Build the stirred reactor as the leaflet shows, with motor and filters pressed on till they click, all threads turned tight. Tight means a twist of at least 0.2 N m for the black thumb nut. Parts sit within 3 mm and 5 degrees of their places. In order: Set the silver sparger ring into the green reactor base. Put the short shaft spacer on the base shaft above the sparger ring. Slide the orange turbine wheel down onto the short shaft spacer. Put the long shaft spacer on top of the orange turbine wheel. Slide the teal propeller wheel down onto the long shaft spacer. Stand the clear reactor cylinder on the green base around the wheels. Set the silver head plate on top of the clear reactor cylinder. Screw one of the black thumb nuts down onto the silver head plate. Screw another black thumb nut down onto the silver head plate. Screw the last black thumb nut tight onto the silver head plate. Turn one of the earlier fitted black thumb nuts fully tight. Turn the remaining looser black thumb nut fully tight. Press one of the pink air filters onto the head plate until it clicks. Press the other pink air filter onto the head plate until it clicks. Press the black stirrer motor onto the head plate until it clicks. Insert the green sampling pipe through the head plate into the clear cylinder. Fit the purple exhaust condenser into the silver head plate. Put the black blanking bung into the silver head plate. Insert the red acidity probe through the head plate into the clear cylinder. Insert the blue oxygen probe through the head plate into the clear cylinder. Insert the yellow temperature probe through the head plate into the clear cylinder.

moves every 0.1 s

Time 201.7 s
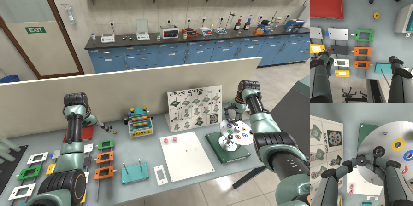C542 R616650381499600500528500404017t500482645i512516646m488516646e597596303 L417647353500600500598500521126t500575645i512426647m488426647e432611277 E488542

R498499498500530500500t500499500i500502500m500502500
R497499498500485500500t500498500i500504500m500504500
R497499498500452500500t500497500i500504500m500505500
R497498498500440500500t500495500i500505500m500505500
R499498498500439500500i500505500
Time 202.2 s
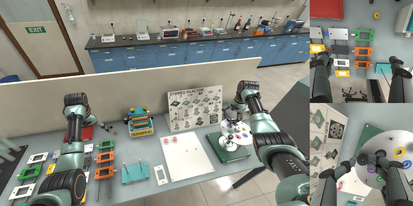C542 R615650381500600500568500427028t500477645i512523646m488522646e597596303 L417647353500600500598500521126t500575645i512426647m488426647e432611277 E488542

R499498498500440500500m500503501
R499499497501440500500
R499498497501439500500i500499500
R500498497500441500500i500499500
R500498497500441500500
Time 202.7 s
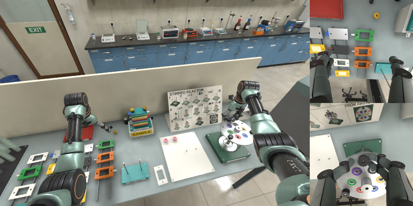C542 R615650380499600500597501524031t500475645i512524646m488524647e597596303 L417647353500600501598500521126t500575645i512426647m488426647e432611277 E488542

R499499497500440500500
R500499497501440500500
R500498497500439500500
R501498497500440500500
R500498498500439500500
